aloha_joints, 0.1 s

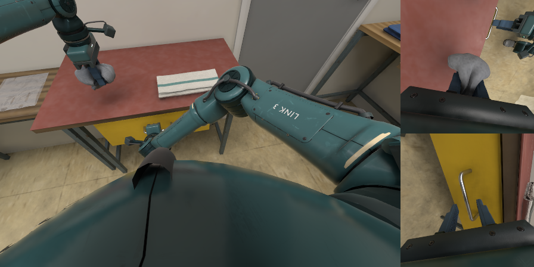R joints 75 -12 -131 72 -151 67 34, 511 78 116, 77 -1 -64, 64 -1 77, 40. L joints 96 25 -100 55 98 -87 -60, 609 213 334, 0 0 -100, -100 -1 0, 21. Torso joints 364. Base. Camera 99 -15 674, 55 -12 -83, -21 -98 0
[1.667, 0.440, -1.745, 0.968, 1.716, -1.511, -1.048, 0.19, 1.308, -0.209, -2.285, 1.261, -2.637, 1.172, 0.586, 0.37, 0.364, 0.000, 0.000, 0.000]

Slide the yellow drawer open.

[1.667, 0.440, -1.745, 0.968, 1.716, -1.510, -1.050, 0.11, 1.262, -0.223, -2.298, 1.134, -2.645, 1.087, 0.552, 0.37, 0.364, 0.000, 0.000, 0.000]
